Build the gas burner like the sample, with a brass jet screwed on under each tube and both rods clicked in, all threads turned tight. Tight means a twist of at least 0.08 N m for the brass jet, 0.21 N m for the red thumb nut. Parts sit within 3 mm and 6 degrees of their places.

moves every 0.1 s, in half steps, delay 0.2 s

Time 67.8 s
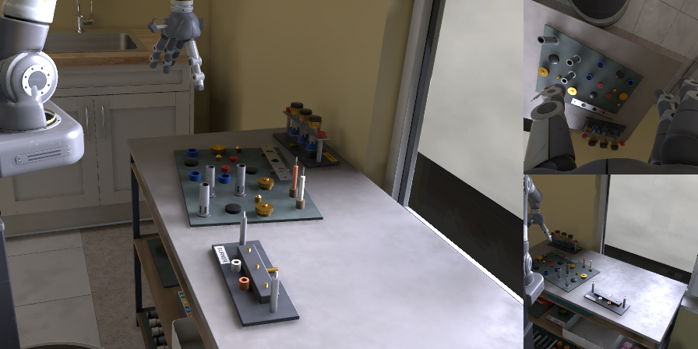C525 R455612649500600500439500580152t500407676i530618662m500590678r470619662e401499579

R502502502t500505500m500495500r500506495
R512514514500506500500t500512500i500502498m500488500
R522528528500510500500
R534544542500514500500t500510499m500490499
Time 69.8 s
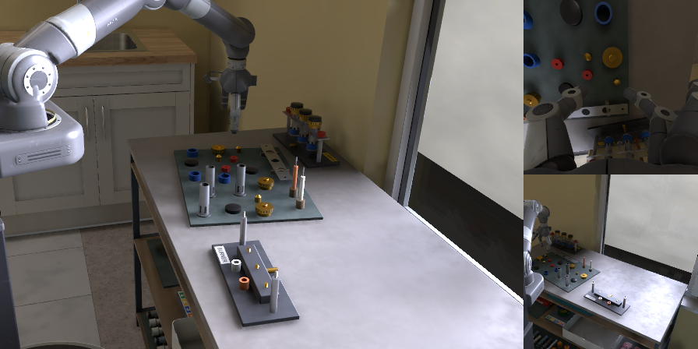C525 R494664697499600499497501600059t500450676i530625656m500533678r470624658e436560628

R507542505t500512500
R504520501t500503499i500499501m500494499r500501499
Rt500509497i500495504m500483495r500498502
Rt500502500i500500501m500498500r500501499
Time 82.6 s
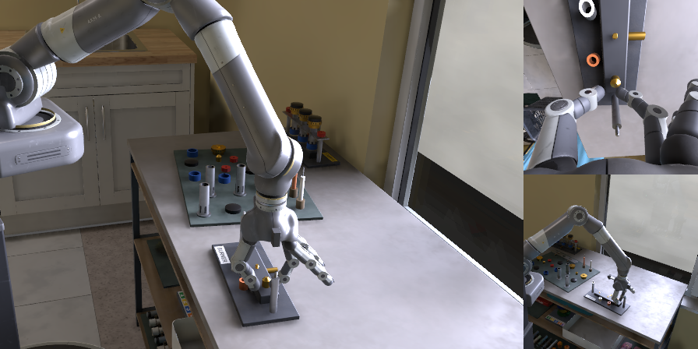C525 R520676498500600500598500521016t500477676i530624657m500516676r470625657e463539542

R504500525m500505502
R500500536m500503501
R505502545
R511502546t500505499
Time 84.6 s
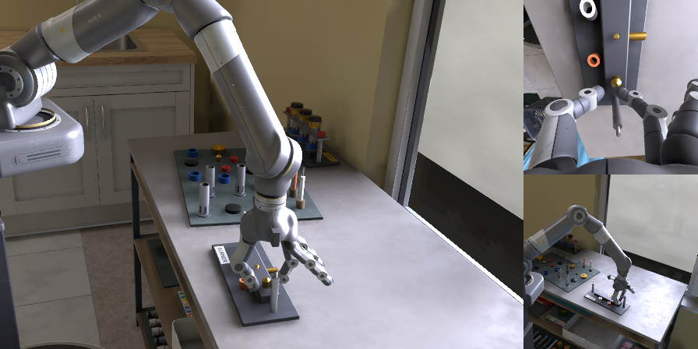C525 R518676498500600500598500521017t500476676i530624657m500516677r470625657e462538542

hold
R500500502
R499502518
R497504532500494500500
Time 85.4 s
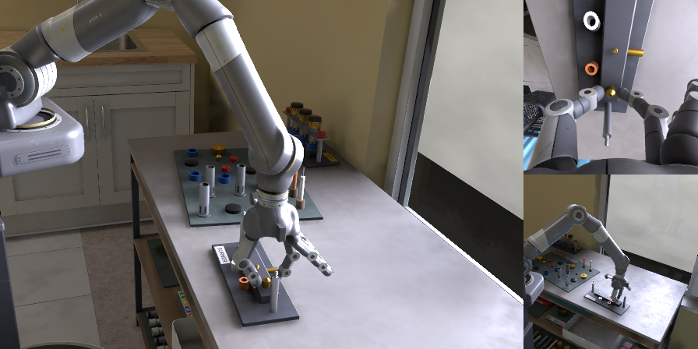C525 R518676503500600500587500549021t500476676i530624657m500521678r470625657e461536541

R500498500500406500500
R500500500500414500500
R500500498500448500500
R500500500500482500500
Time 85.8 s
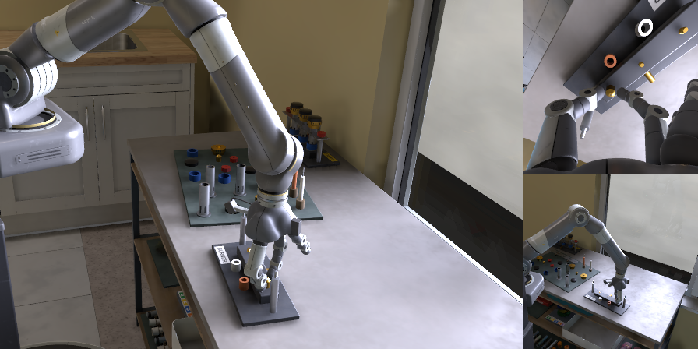C525 R518676503500600500535500594021t500476676i530624657m500521678r470625657e458535533

hold
hold
R500500500500504500500t500504500m500497500
R500500500500506500500t500505500m500496500
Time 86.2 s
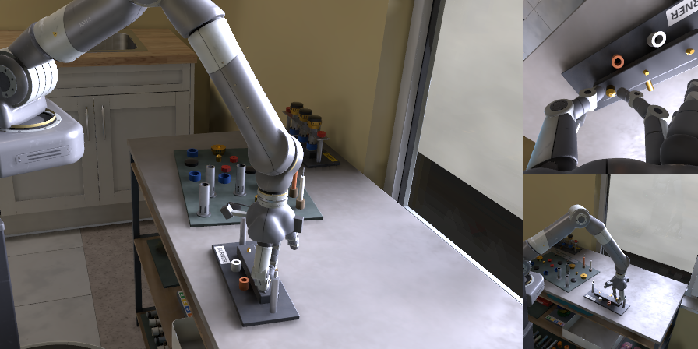C525 R518676503500600500527500596021t500476676i530624657m500521678r470625657e457535532

R500500500500512500500e504502511
R500500500500522500500t500505500m500496500
R500500500500554500500t500502499m500496499r500499501
R500500500500588500500t500506497i500494505m500489496r500495504
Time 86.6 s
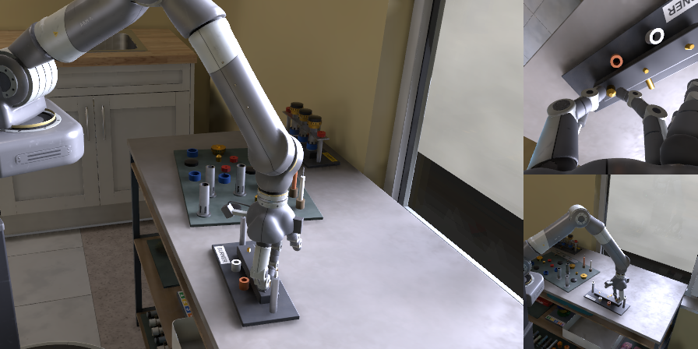C525 R518676503500600500537500593015t500480676i530624657m500518678r470625657e458535534

R500500502500602500500t500510495i500493506m500482492r500493506
R500500500500604500500t500511495i500492506m500482492r500493506
R498498500500604500500t500512496i500492506m500482493r500492506
R498498500500604500500i500492506r500492506e515514547
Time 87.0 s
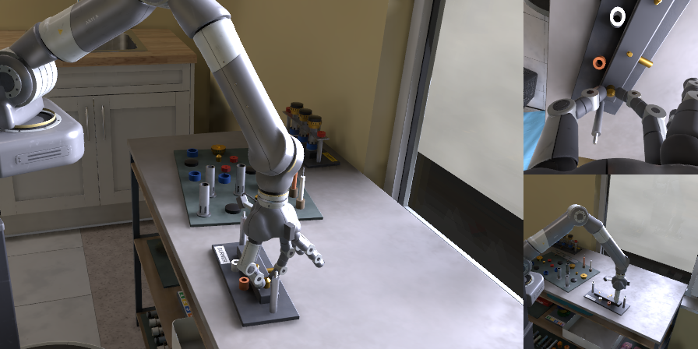C525 R518677503500600500589500545012t500481675i530618662m500517677r470619662e461537542

R500498500500604500500i500492505r500492506
R500498500500604500500i500492505r500492505
R500498500500604500500i500492505r500492505
R500498500500598500500i500492505r500494504
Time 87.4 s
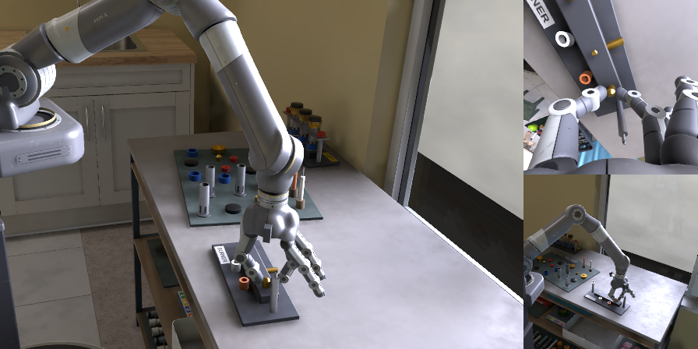C525 R518676503500600500594500467012t500481676i530608669m500517678r470610669e464540551

R500498500500560500500i500492505r500493504
Ri500493504r500495503
Rr500498501
Rr500498501
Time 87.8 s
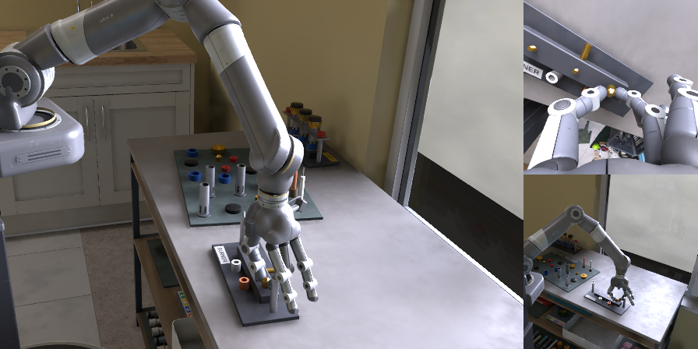C525 R518676503500600500569500427012t500481676i530599675m500517678r470601674e466543557

hold
hold
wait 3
R500496500500496500500t500506498m500491497
R500496500500482500500t500501500m500499500
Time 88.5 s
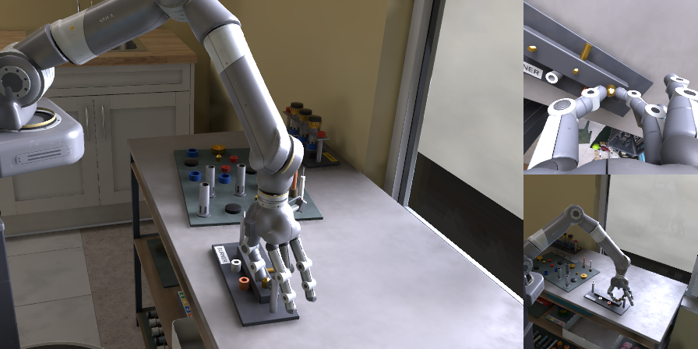C525 R518676503500600500569500428012t500481676i530597676m500517678r470600675e466543556

R500498500500446500500t500498500m500501500
R500498500500412500500t500497500m500503500e489482470
R498498500500396500500t500497499
R498500500500394500500
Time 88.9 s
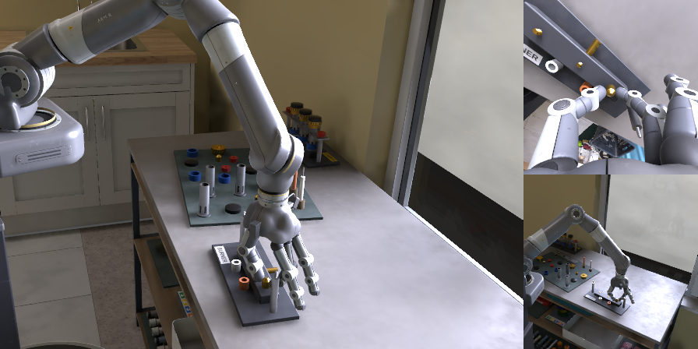C525 R518676503500600500592500460017t500479676i530597676m500519678r470600675e464541552

R500500500500394500500t500499500i500503498r500503498
R500500500500394500500t500499500i500515491m500501500r500514491
R500500500500394500500i500516490r500515491
R500500500500394500500i500516490m500501500r500516489
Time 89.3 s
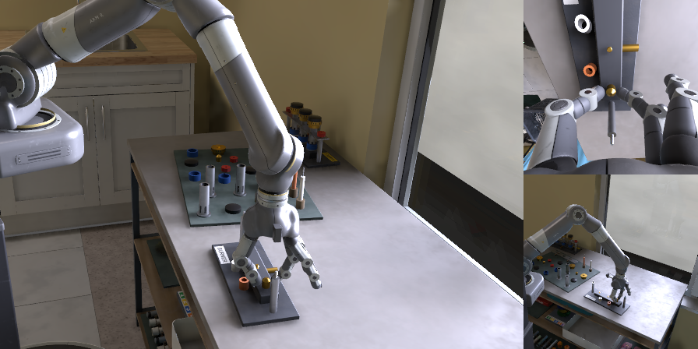C525 R518676503500600500592500539020t500477676i530601674m500520678r470603672e461537542

R500498500500394500500i500514490r500512491
R500500500500402500500i500511491r500506495e487494467
R500500500500440500500i500507494r500508493
R500500502500480500500i500503497r500505496
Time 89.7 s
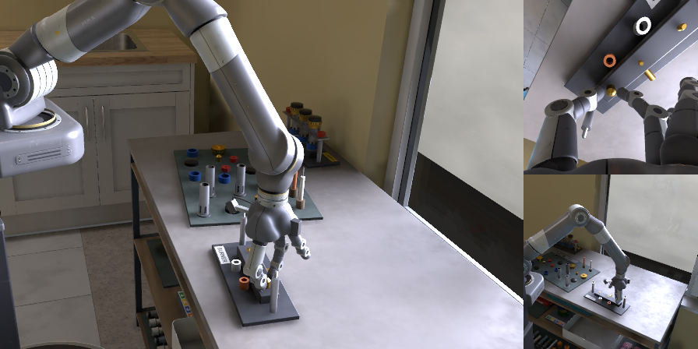C525 R518676502500600500536500593021t500477676i530621660m500521678r470619662e458535534

Ri500505496r500505496
hold
hold
hold
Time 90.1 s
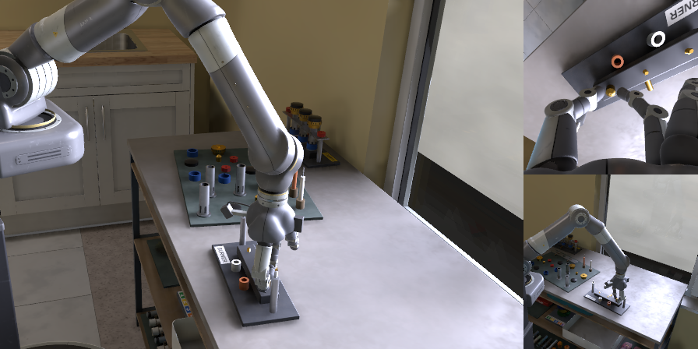C525 R518676503500600500528500596021t500477676i530623658m500521678r470624658e457535533

Rr500502498
R500502500
hold
hold
Rr500503497
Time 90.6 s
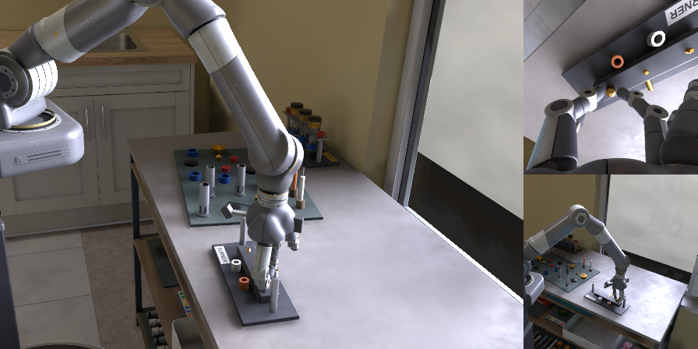C525 R518676503500600500528500596021t500477676i530625657m500521678r470623659e458535533

hold
Rt500504500m500494500r500502498
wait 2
Rt500501500m500499499
Rt500506498i500498502m500489496r500501499
Rt500512495i500494505m500479491r500498502
Rt500517492i500493506m500471486r500494505
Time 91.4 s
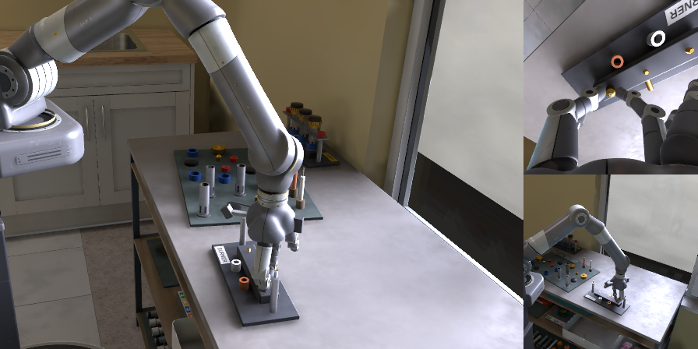C525 R518676503500600500528500596015t500479676i530625657m500518679r470622660e458535533

Ri500493506m500473487r500492506
R498498498500520500500t500517493i500492506m500473487r500492506
R498498500500558500500i500492506r500494504
R500498500500584500500i500492506r500498501
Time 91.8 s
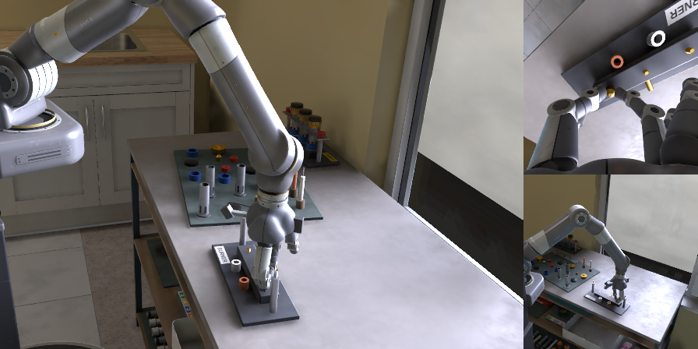C525 R518676503500600500530500595012t500481675i530618663m500516678r470613667e458535533

R500498500500590500500i500492505
R498498500500590500500i500493505r500502499
R498498500500590500500i500496502
R498498500500590500500i500496502e515512543
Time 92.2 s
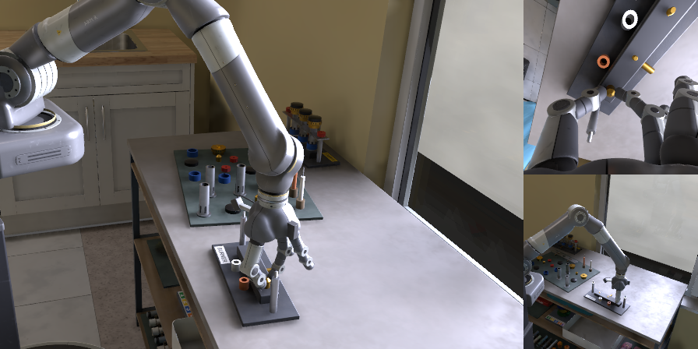C525 R518676503500600500579500561012t500481675i530608670m500516678r470604673e460536540

R498498500500590500500i500501499
R498498500500590500500
R498498500500590500500
R500498500500578502500
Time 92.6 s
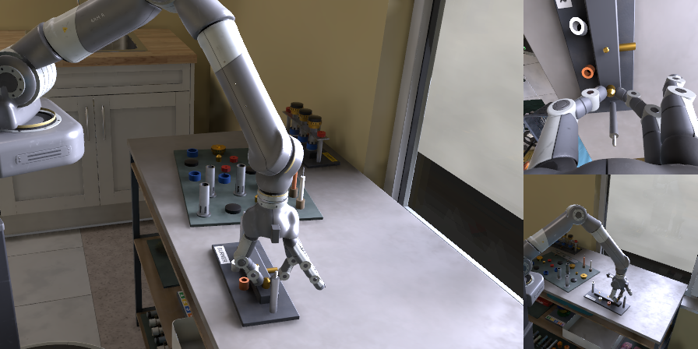C525 R518677503501600500600500496011t500481675i530601675m500516678r470607671e463539549

R500498500500560502500
R498498502500540500500
R498498500
hold
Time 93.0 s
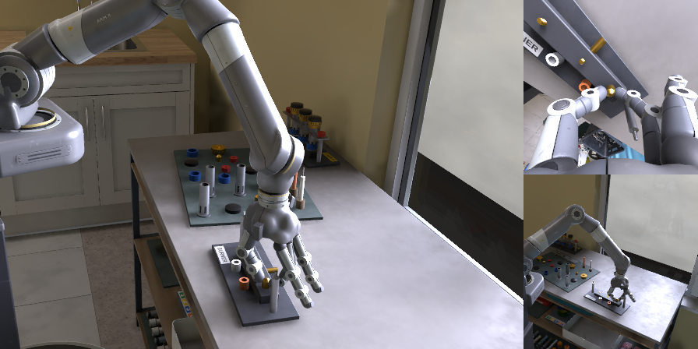C525 R518676503500600500584500446012t500481675i530603673m500516678r470607671e465542554

hold
R498498500500494500500t500508497i500502499m500485494
R498498500500484500500t500499500i500501500m500499500r500501500
R498498498498454500500t500498500m500501500
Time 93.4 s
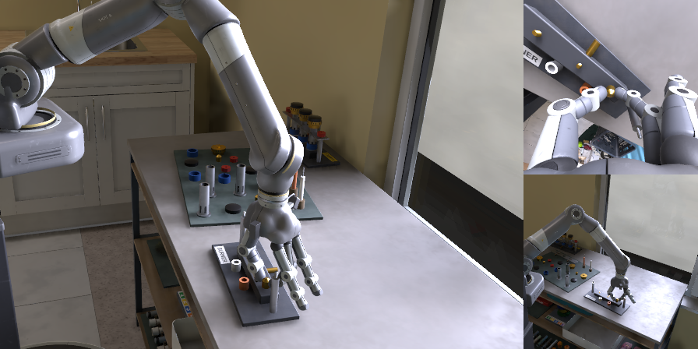C525 R518676503500600500582500443012t500481675i530603673m500516678r470607671e465542554

R498500498498430500500t500497500m500502500
R498500500500450500500i500499501m500502500r500500501
Rt500498500i500500501m500502499
Rt500499500i500502499m500503499r500502499
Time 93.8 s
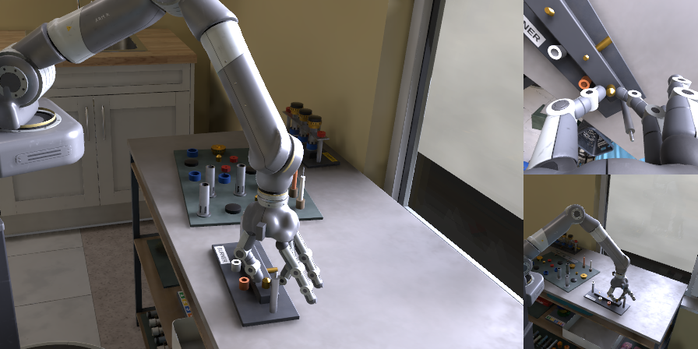C525 R518676502500600500597499475017t500479675i530604673m500519679r470607671e463539550

Rt500501500
R500498498500500500500t500503501i500521484m500495500r500518486
Ri500522483m500496500
R500500500t500504500m500496500
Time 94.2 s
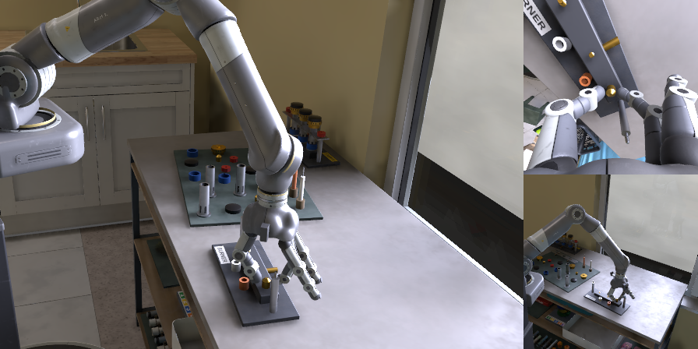C525 R518676503500600500598500478020t500478675i530604673m500521678r470609670e463539550

Rt500501500
Rt500507497i500504497m500489496r500499500
Rt500513495i500498501m500479491r500495504
R500500500500504500500t500517492i500494505m500473487r500492506
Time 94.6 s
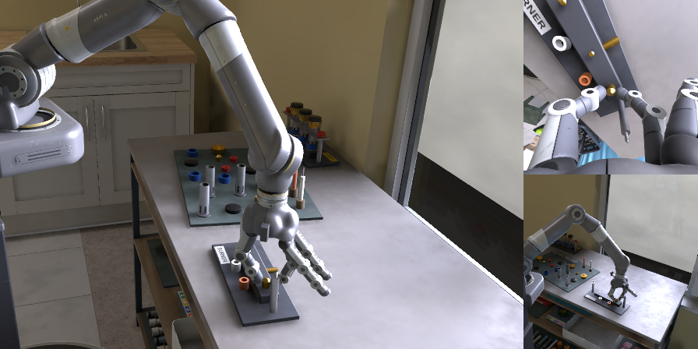C525 R518676503500600500598500478015t500480676i530621660m500518678r470624658e463539550

R500500500500524500500i500492506r500492506
R500500502500546500500t500517493i500492506m500474488r500492506
R500498502500550500500i500492506r500492505
R500498500500544500500i500492505r500492505e508514526
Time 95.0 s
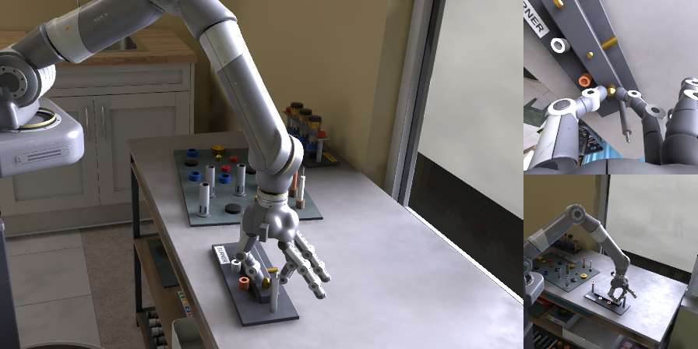C525 R518676503500600500594500466012t500482675i530615665m500516677r470616664e464540552

R500500500500528500500i500492505r500492505
Ri500495503r500492505
R498500498i500494503r500492505
Ri500495503r500492504
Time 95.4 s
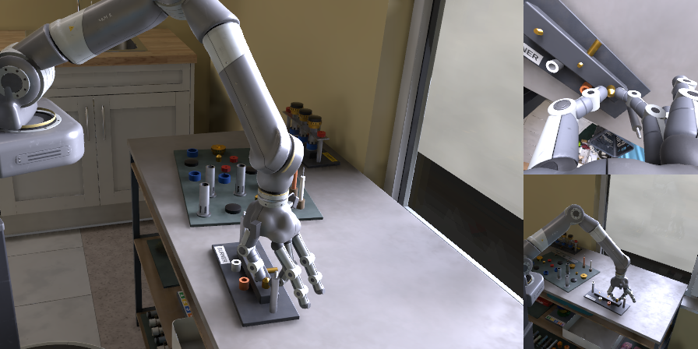C525 R518676503500600500582500442011t500482675i530606671m500517677r470606670e465542556

Rt500512495i500497502m500480491
Rt500504499i500502499m500493498r500501499
Rt500499500i500504498m500501500r500506497
Rt500498500i500503498m500502500r500506497
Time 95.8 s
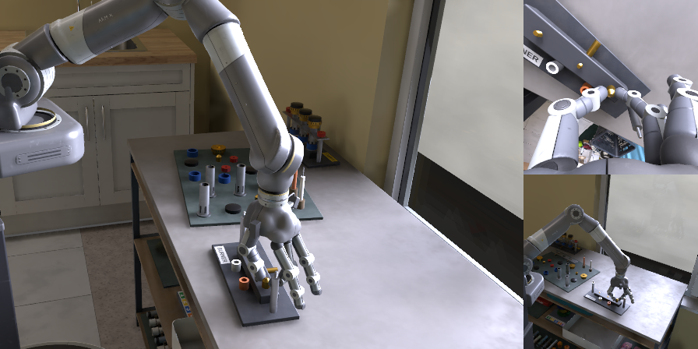C525 R518676503500600500582500443011t500482675i530602674m500517678r470598674e465542555

R498500498t500497500m500503500
Rt500496500m500504500
Rt500488500i500510493m500510500r500510494
Ri500514490r500514491
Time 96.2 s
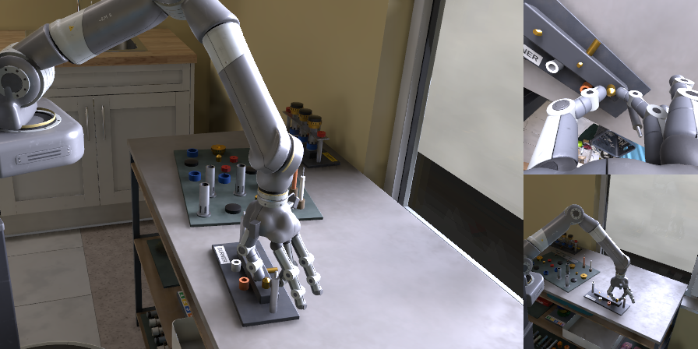C525 R518676502500600500582500442017t500479675i530605672m500520678r470604672e465542555

Rt500492500i500515489r500514490
Ri500512491r500512491
R500496502r500508493
R500476500i500504497r500506496
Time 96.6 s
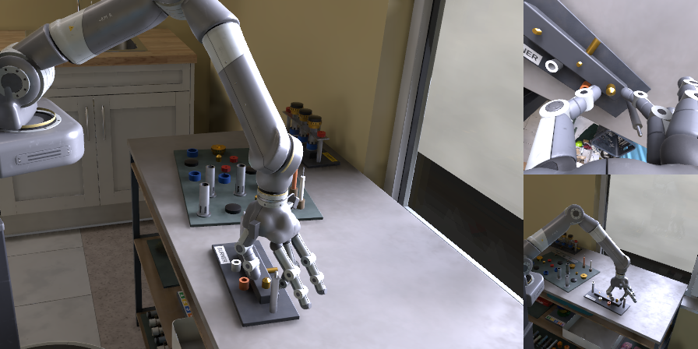C525 R518676502500600500582500442036t500469675i530618662m500529678r470617663e465542555

R500452502
R498426510500498500500i500501499
R494412521500496500500
R490424549500488500500
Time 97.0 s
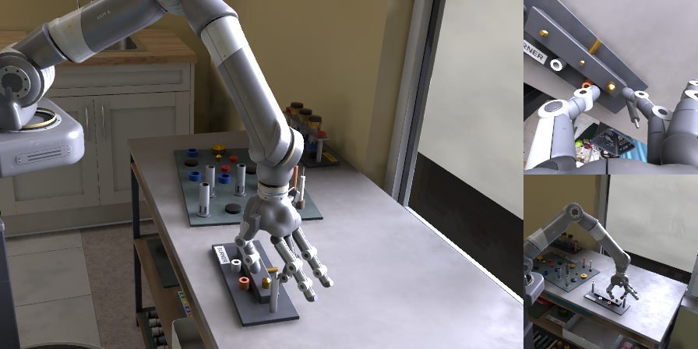C525 R518669503500600500582500443037t500469675i530624658m500529678r470624657e461536557

R483444576500482502500
R480472596500480502500
R479492602500478502500
R479502604500478502500
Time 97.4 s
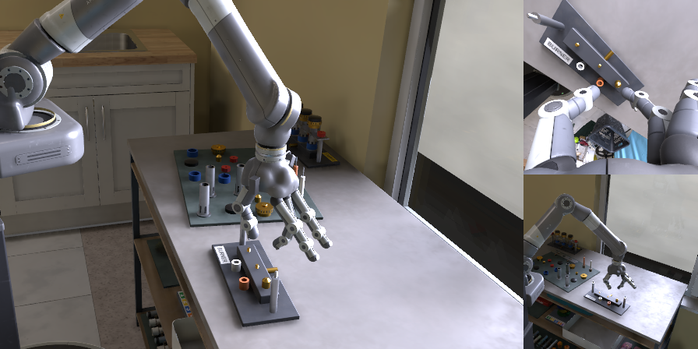C525 R515654516501600500587499451037t500469675i530623658m500529678r470624657e451525566

R479502604500478502500i500502498
R479502604502476500500
R479502604502476500500
R477504602500478502500
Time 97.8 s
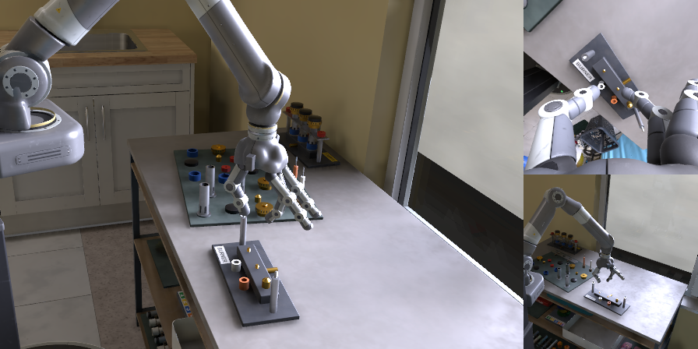C525 R510654539500600500594499467037t500469675i530623658m500529678r470624657e443519575

R479504604500478502500e470492546
R479504606500478500500e471494544
R479502604502478500500e471494538
R479502602502478500500e472496534
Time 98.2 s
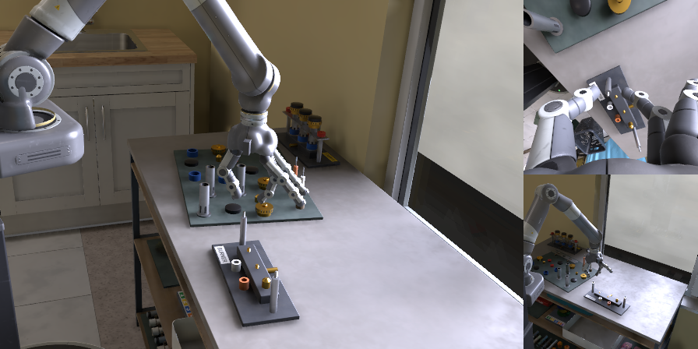C525 R506655561500600499599500484037t500469675i530623659m500529678r470624657e436517584

R479504602500478500500
R477504604500476500500
R477502604500476500500
R479502602500478500500
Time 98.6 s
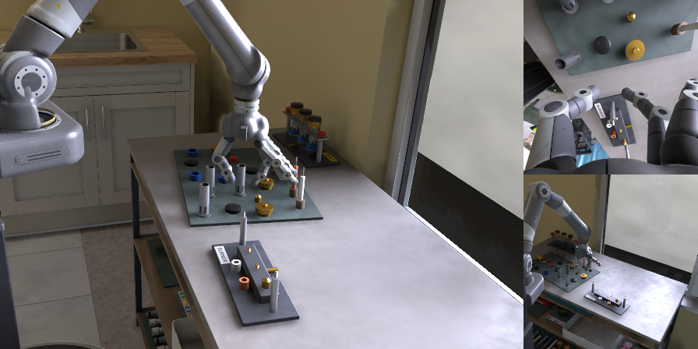C525 R501655584501600500600499501037t500469675i530623659m500529678r470624657e430516592

R479504604502478500500
R479504604502478500500
R479502604500478500500
R479502604500478500500
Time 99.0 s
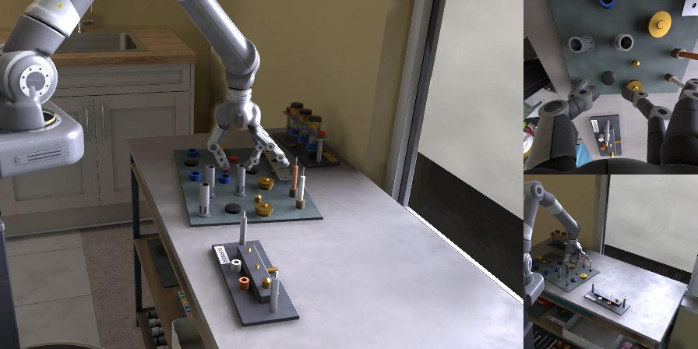C525 R496656607501600500598500518037t500469675i530623659m500529678r470624657e426518599

R479502604500476500500
R479504602502476500500
R479502602502478500500
R479502602500478500500
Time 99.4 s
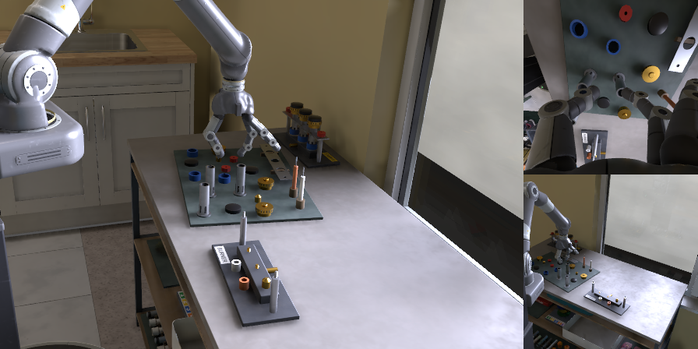C525 R491657630500600499594500535037t500469675i530623659m500529678r470624657e422521607

R477502604500478500500e485526542
R477504604502478500500e487530542
R479506602502478500500
R480516598500478500500
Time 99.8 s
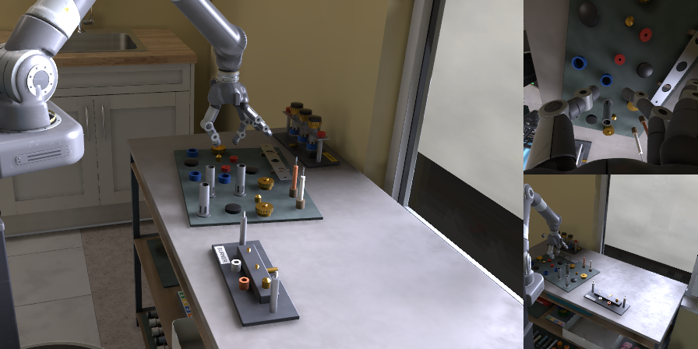C525 R487657653500600500586500551037t500469675i530623659m500529678r470624657e419527616

R480530594500480500500
R486554573502484500500
R492572547502488498500
R496568522
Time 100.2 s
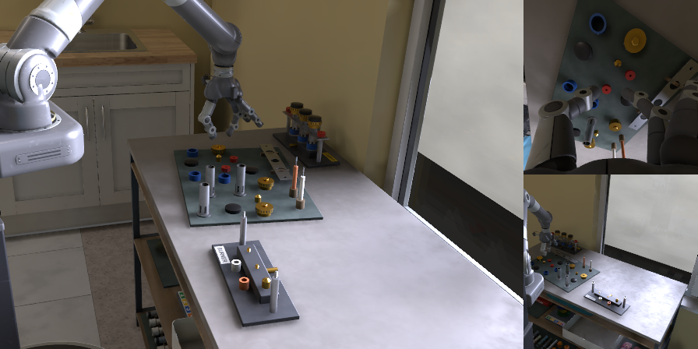C525 R482662674500600499577501564037t500469675i530623659m500529678r470624657e420538625

R499552508
R500528500
hold
hold
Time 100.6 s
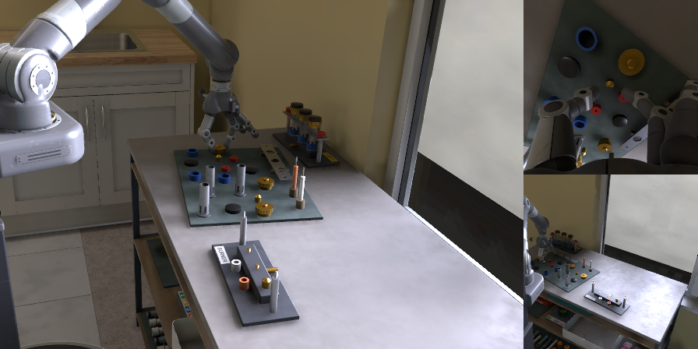C525 R481676679500600499574500567037t500469675i530623659m500529678r470624657e422546629

hold
R500512498t500503500i500502498m500496500
R500524498t500504500m500495500
R500528498m500495500
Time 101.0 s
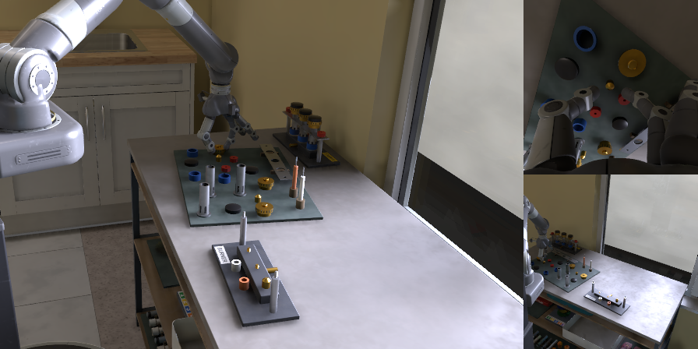C525 R481676679501600500575500567037t500469675i530623659m500529678r470624657e422546629

R502522498t500504501m500495500
R502516498t500504501m500495500
R500512500t500504500m500495500
R500506500t500505500m500495500
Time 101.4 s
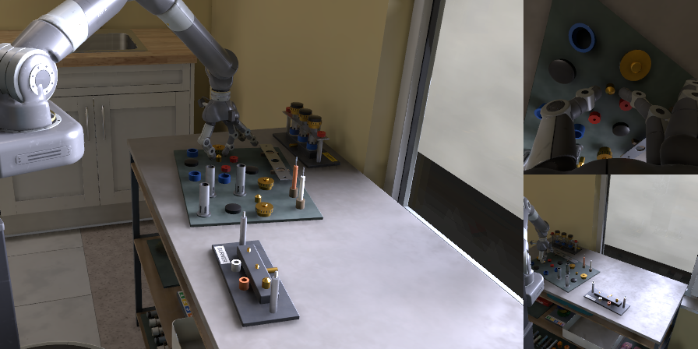C525 R481682679500600500575500567027t500473676i530622659m500523678r470624657e423549630

Rt500505500m500495500
Rt500505500m500495500
Rt500505500m500495500
Rt500502499m500497499
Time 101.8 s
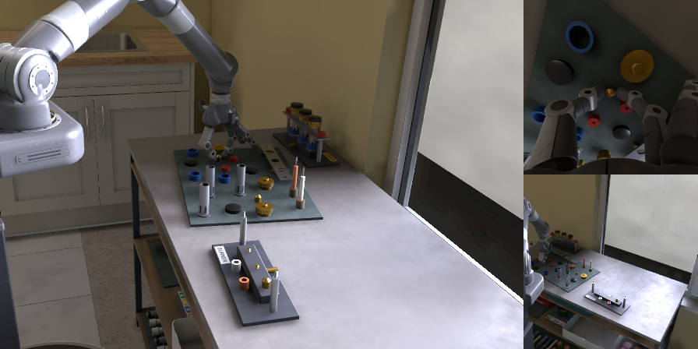C525 R481683679500600500575500567017t500478676i530622660m500518678r470624657e424549631

Rt500504498i500501499m500493497r500497503
Rt500507497i500496503m500488495r500493506
Rt500508497i500493506m500487495r500493506
R500496500t500509497i500492506m500487495r500492506
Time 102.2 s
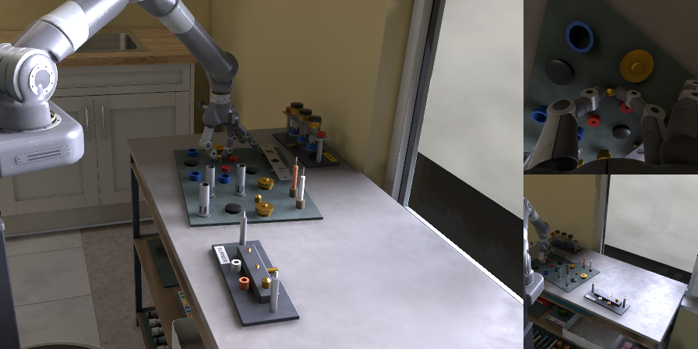C525 R482683679500600500575500567014t500479676i530621660m500516678r470623658e424549631

R500474500i500494504r500492506
R500448498i500495503r500492506
R502422488i500494504m500487495r500492505
R504410474500498502500i500492505r500492505
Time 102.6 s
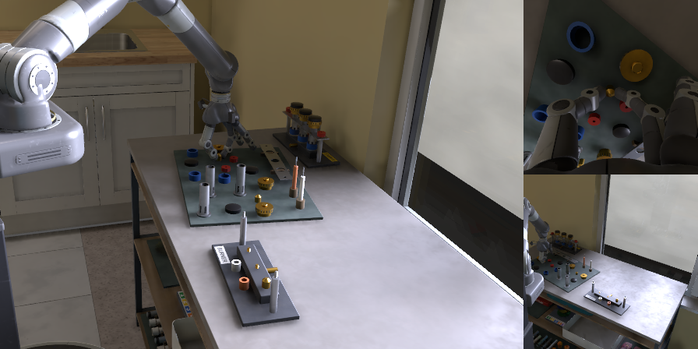C525 R482679679501600500575500567013t500480676i530611668m500516678r470614666e422546629

R511420447500496502500r500492505
R518442418500494500500r500492505
R520466402500492500500e502448452
R519482396498492502500i500498501
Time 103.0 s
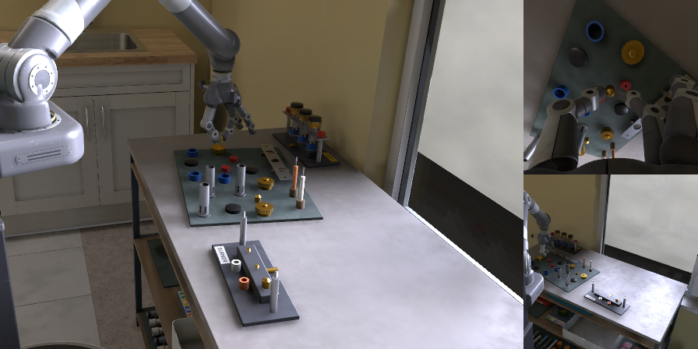C525 R483662670501600501573499568013t500480676i530603673m500516678r470604672e421531619

R519492394498492502500
R524494390498492500500
R522494390500492500500i500498501
R520494394500492502500
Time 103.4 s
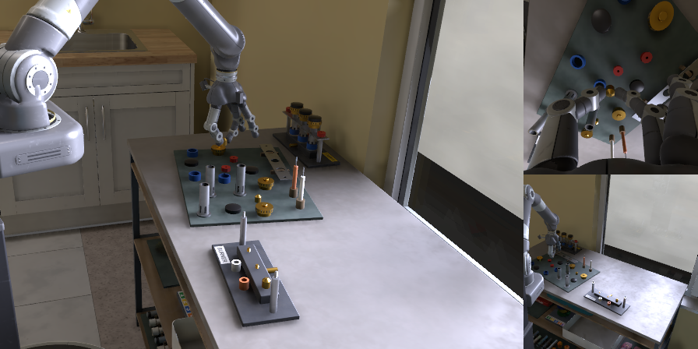C525 R488658647500600501569499573013t500480676i530602674m500516678r470600675e423523608

R521494394498492502500
R524494392498492500500
R522494392498494500500i500498501
R522494392500492500500
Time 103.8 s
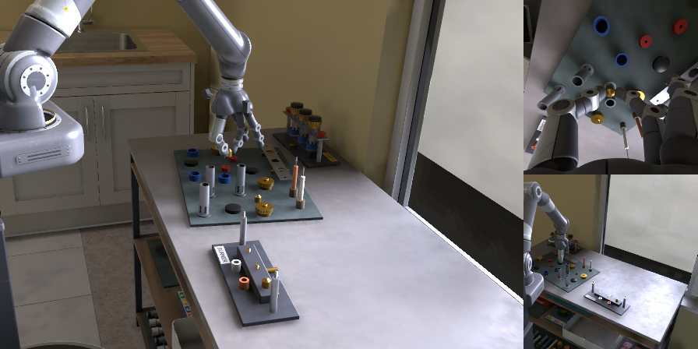C525 R493657623500600500564500577013t500480676i530600674m500516678r470600675e428517597

R521494394500492500500
R522494392498492500500
R520494392498492502500e515492460
R521494394498492502500
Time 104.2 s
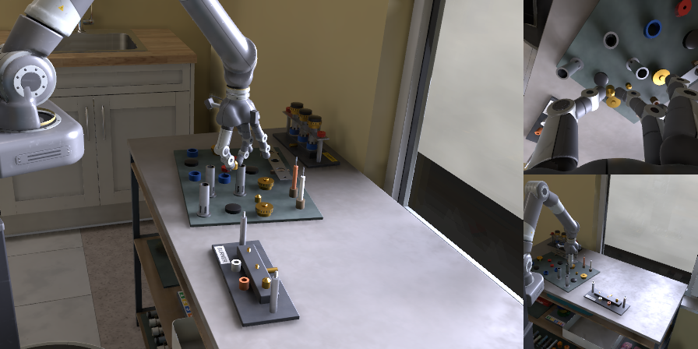C525 R497656600500600501559499581013t500480676i530599675m500516678r470600675e431514585

R522494392498494500500
R522494392500494500500
R520494392500492500500
R522494392498492500500
